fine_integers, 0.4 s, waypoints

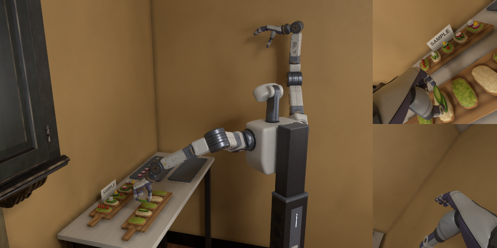R 376 -179 867, 58 37 -73, 63 36 69, 96, tips 15 -12 123, 21 106 124, 4 106 125, -13 107 122, -28 104 102. L 148 747 96, 1 0 -100, -70 -72 0, 32, tips 15 -14 124, 15 -78 125, 7 -44 69, -10 -41 61, -21 -40 55. Base. Camera -1286 1208 871, 86 -44 -25, -45 -89 -2
37613,-17923,86725,13054,22913,9341,9600,1494,-1203,12307,2112,10564,12424,394,10633,12532,-1255,10668,12163,-2812,10437,10222,14774,74695,9565,29085,-11828,100,3198,1496,-1409,12407,1452,-7845,12518,655,-4369,6934,-1024,-4094,6133,-2115,-3999,5545,0,0,0

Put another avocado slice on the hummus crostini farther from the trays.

37593,-17915,86716,13109,22929,9318,9600,1492,-1200,12307,2112,10562,12425,393,10631,12533,-1256,10666,12164,-2813,10435,10223,11763,76288,8561,29048,-11828,16,1797,1499,-1795,12391,1545,-7450,12519,652,-4369,7013,-954,-4022,6212,-2144,-4002,5623,10,5,0
